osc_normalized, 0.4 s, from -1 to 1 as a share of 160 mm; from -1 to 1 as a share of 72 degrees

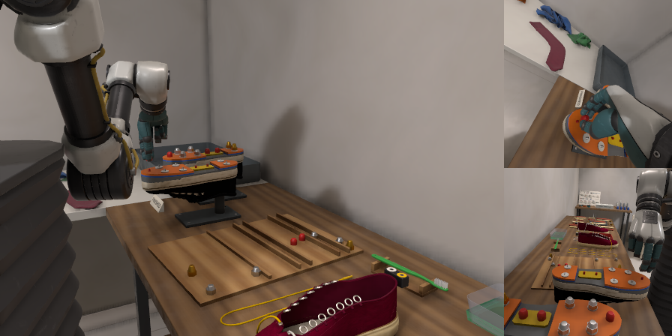R 549 -208 198, 0 0 -100, 98 21 0, 8, tips 15 35 125, 24 56 126, 6 58 125, -10 43 56, -22 42 51. Base. Camera -530 -368 418, 97 -10 -24, -10 -99 -1

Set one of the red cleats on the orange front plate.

[-0.004, 0.003, -0.094, 0.000, 0.000, 0.000, 1.00, 0.000, 0.000, 0.000, 0.000, 0.000, 0.000, 0.000, 0.000, 0.000, 0.000, 0.000, 0.000, 0.000, 0.000, 0.000, 0.000, 0.000, 0.000]
